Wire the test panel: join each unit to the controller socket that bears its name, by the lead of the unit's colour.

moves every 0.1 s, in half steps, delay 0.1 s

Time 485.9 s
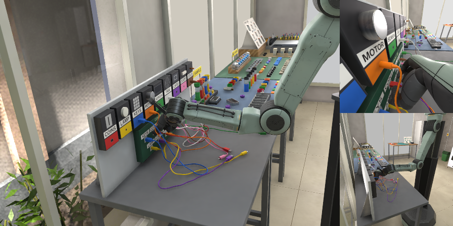C521 R474644568443577529545500589015t522532628i523580630m508552590r486548580e579607500

R491516502
R494514502
R497512500t500501500
R498508501
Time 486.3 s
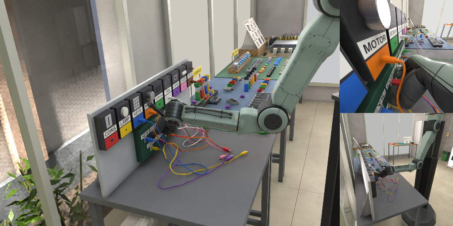C521 R473646568443577529545500589015t523532629i523580630m508552590r486548580e578607501

R499506498
R499506498
Rt499500499
hold
Rt499501499i500499500
Rt500504500i501495500
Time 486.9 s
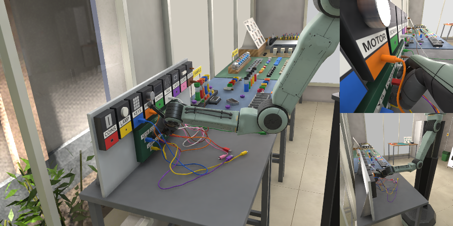C521 R473647568443577529545500589014t522533628i523580630m508552589r486548580e577606501

Rt500504500
Ri500495500
Rt500502500i500495500
Ri500495500
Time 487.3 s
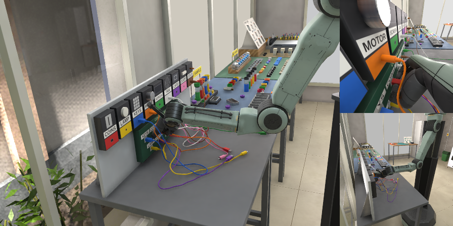C521 R472647568443577529545500589007t522537628i524574631m508552589r486548580e577606501

Rt500502500i501495500
Rt500502500i500501500
Rt500503500
Rt500502499i501495498r500500499
Rt502512494i503484493m500500498r500500497
Rt503521488i505477486m500500496r500500496
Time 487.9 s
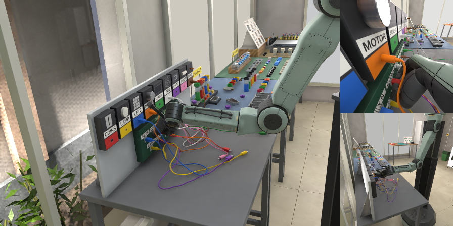C521 R473647568443577529545500589003t522540629i524572631m508552589r486548580e577606501

Rt503525485i505474483m500500496r500500496
Rm500500496r500500497
R499504498m500500496r500500497
Rt504526485m500500496r500500497
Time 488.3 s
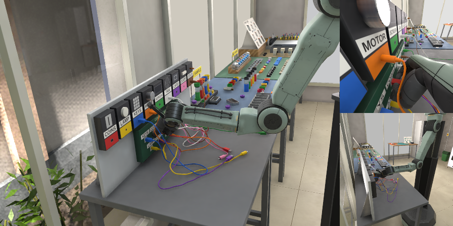C521 R473647568443576529545500589002t522541628i524570631m508552583r487548575e577606501

Rm500500496r500501497
Ri506473482m500500496r500501497
hold
Rt504526484m500501497r500501497
